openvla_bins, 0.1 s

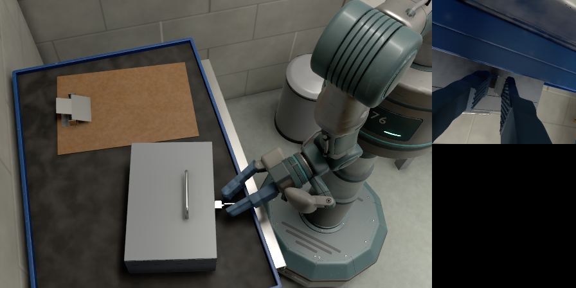R 33 130 948, -87 50 3, 43 78 -46, 20. Camera 908, 4 -52 -85

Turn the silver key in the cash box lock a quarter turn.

128 128 128 128 128 128 57
